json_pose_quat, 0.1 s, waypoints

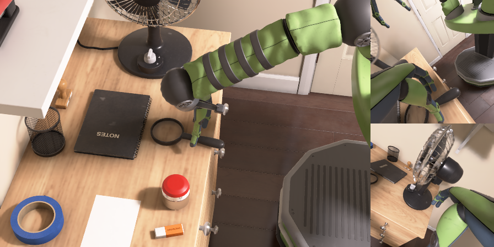R 520 21 209, 0 0 -100, 100 0 0, 118, tips 15 -28 141, 23 110 144, 6 110 144. L 587 385 41, 1 7 -100, 16 98 7, 51, tips 15 -7 146, 24 -74 144, 6 -73 144. Camera 468 1358 1168, 10 -66 -75, -99 -16 1
{"right": {"position": [0.520, 0.021, 0.209], "rotation": [0.001, -0.707, -0.707, 0.001], "gripper": 0.118, "thumb": [0.015, -0.028, 0.141], "index": [0.023, 0.110, 0.144], "middle": [0.006, 0.110, 0.144]}, "left": {"position": [0.587, 0.385, 0.041], "rotation": [0.003, 0.079, 0.996, 0.036], "gripper": 0.051, "thumb": [0.015, -0.007, 0.146], "index": [0.024, -0.074, 0.144], "middle": [0.006, -0.073, 0.144]}}

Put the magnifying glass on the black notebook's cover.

{"left": {"position": [0.587, 0.385, 0.028], "rotation": [0.003, 0.078, 0.996, 0.036], "gripper": 0.040, "thumb": [0.015, -0.014, 0.147], "index": [0.023, -0.068, 0.144], "middle": [0.006, -0.069, 0.144]}}
